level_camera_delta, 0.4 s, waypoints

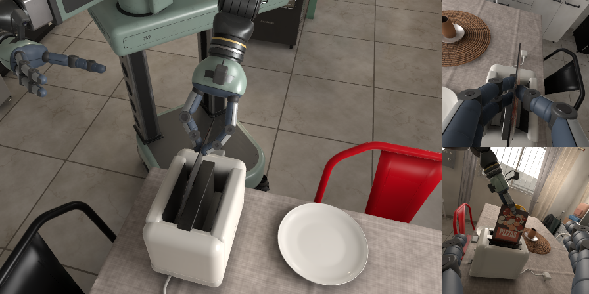R -274 439 552, 89 7 -45, -39 -40 -83, 126, tips 0 -75 146, 12 74 147, -12 74 147. L -30 488 426, -25 71 -66, -97 -15 20, 0, tips 0 7 144, 12 -6 146, -12 -6 146. Camera 803, 0 76 65, 100 0 0

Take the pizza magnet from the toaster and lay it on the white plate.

R500500500500500500500 L578452496499483515501t500480488i500517491m500516491
